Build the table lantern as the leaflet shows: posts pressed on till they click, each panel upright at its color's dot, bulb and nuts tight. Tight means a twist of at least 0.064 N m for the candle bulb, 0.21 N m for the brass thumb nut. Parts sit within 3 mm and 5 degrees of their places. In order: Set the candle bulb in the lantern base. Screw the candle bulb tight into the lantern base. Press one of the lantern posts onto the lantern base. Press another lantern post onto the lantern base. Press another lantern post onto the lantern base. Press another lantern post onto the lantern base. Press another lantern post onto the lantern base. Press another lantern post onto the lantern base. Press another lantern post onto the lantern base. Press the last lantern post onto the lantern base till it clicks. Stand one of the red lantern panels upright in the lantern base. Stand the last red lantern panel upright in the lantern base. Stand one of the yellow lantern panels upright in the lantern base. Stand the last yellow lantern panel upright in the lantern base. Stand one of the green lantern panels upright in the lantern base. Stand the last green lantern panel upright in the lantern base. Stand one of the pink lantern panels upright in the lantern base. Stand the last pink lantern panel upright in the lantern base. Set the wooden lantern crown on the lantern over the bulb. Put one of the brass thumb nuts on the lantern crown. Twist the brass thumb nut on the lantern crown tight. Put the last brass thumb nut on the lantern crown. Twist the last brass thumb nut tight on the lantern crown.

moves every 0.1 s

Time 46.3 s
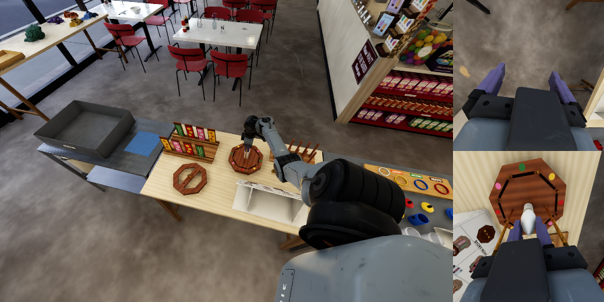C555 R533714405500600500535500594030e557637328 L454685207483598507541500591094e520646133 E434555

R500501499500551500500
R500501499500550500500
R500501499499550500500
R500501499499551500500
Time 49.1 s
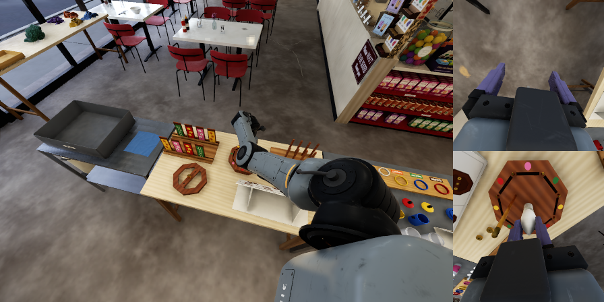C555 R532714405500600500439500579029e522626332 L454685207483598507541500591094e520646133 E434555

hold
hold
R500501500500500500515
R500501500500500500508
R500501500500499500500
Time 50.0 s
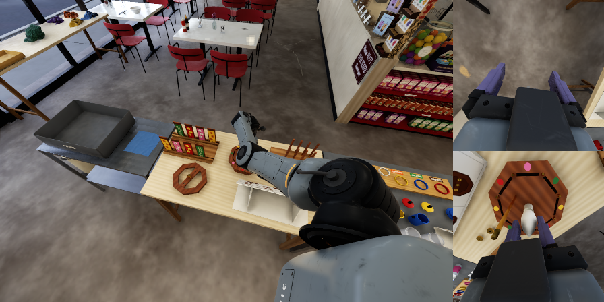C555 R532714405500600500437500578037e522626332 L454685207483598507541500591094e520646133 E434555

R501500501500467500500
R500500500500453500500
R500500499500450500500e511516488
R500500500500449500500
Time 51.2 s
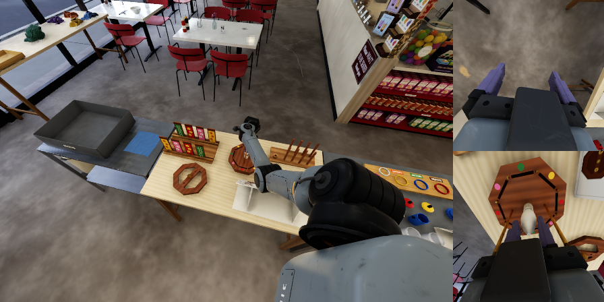C555 R533714405500600500482500402037e538641320 L454685207483598507541500591094e520646133 E434555

R500500499500450501500
R500500500501450500500
R500500501500450500500
R500500500500450500500
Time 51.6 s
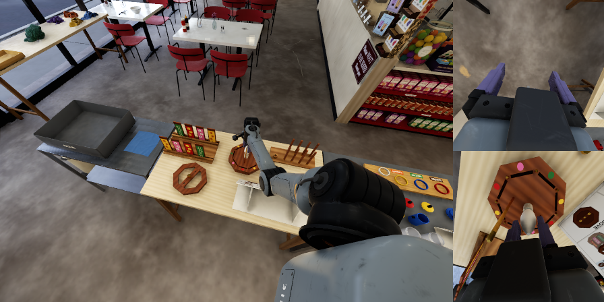C555 R532714405501600500556499417037e543643317 L454685207483598507541500591094e520646133 E434555

R500500501500450501500
R500501499500449501500
R500499500500449500500
R500500500500450500500
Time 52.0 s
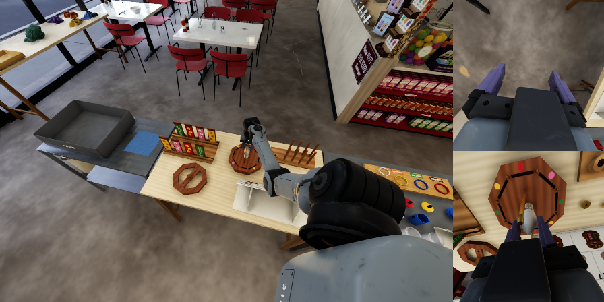C555 R532714405501600500598499482037e547644317 L454685207483598507541500591094e520646133 E434555

R500500501500450500500
R500500501500450500500e511494510
R500500500499450500500
R501500500499449500500
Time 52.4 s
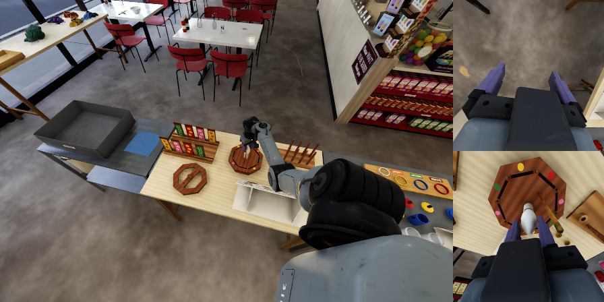C555 R532714405501600500583499556037e551642321 L454685207483598508541500591094e520646133 E434555

R500500500499450501500
R500500500500450501500
R500500500500450500500
R500500499500461500500
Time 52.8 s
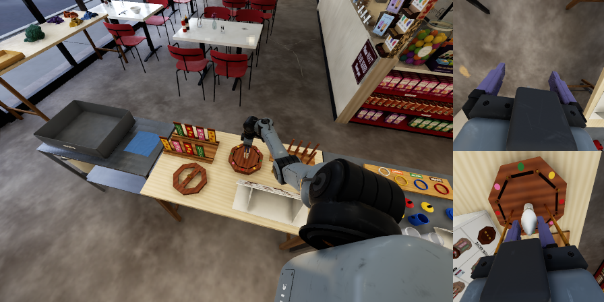C555 R532714405501600500521500598037e556638326 L454685207483598508541500591094e520646133 E434555

R500500500500482500500
R500500500499496500500
R500500500
hold
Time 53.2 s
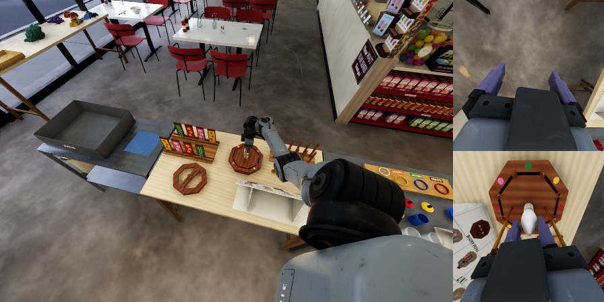C555 R533714405500600500512500599037e557636328 L454685207483598507541500591094e520646133 E434555

R500500500500501500496
hold
hold
hold
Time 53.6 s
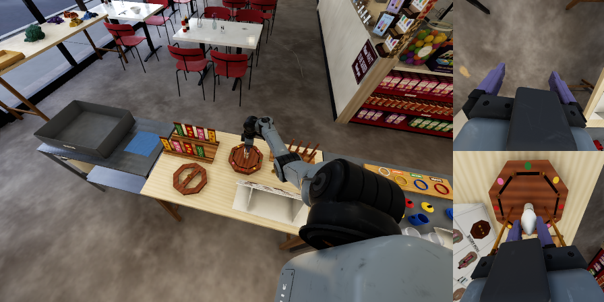C555 R533714405500600500513500599033e557636328 L454685207483598507541500591094e520646133 E434555

R500500500500500500496
hold
R500500499500500500496
hold
R500500500500512500500
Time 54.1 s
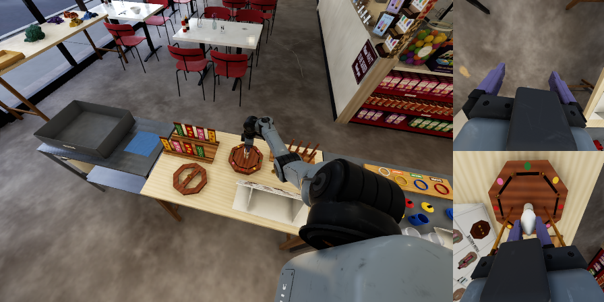C555 R533714405500600500515500599030e557636328 L454685207483598507541500591094e520646133 E434555

R500500500500532500500
R500500500500546500500
R500500500500551500500
R500500499500551500500
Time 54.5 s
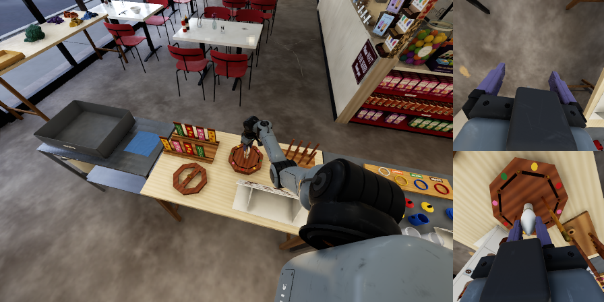C555 R533714405500600500575500566030e553640323 L454685207483598507541500591094e520646133 E434555

R500501499500551500500
R500501499500551500500
R500501499500550500506
R500501499500550500500
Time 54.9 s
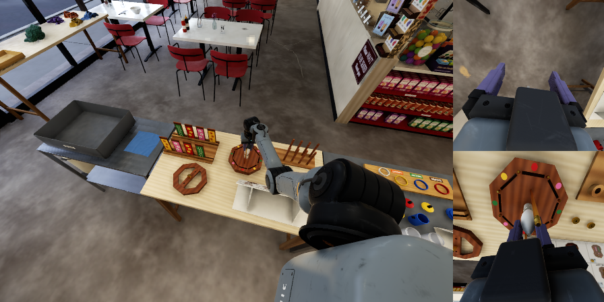C555 R533714405500600500600500494030e549643318 L454685207483598507541500591094e520646133 E434555

R500501499500551500500
R500501500500551500500
R500501500500551500500
R500501500500551501500
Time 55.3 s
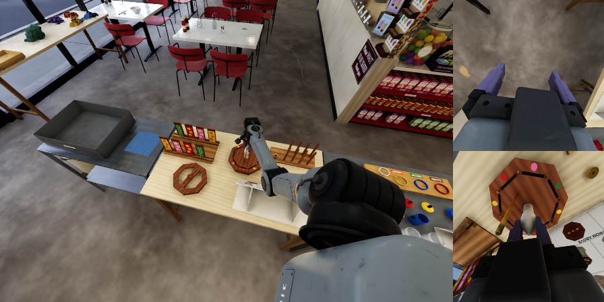C555 R533714405500600500566500425029e545644317 L454685207483598507541500591094e520646133 E434555

R499501500500550501500
R500501500500550500500
R500501500500550499500
R500501500500550500500
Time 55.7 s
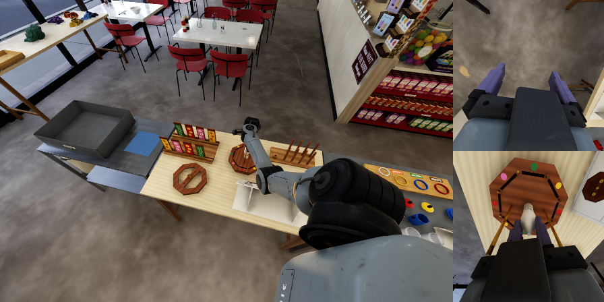C555 R533714405500600500493500400029e540642318 L454685207483598507541500591094e520646133 E434555

R500501500500550500500
R500501500500551500500e489494506
R500501500500550499500
R500501500500550499500
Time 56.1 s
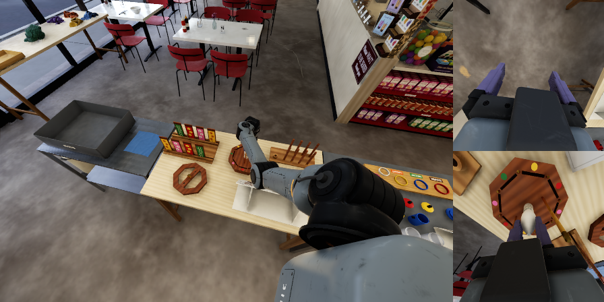C555 R533715405500600500425500434029e535639322 L454685207483598507541500591094e520646133 E434555

R500501500500551500500
R500501500500550500500
R500501500500550500500
R500501500500550500500e487487511
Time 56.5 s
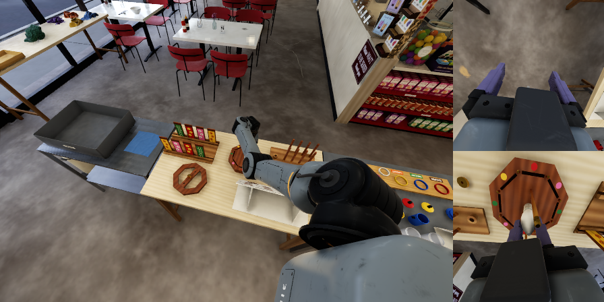C555 R533715405500600500400500507029e528633327 L454685207483598508541500591094e520646133 E434555

R500501500500550500500
R500501500500551500500
R500501500500551500500
R500501500500538500500
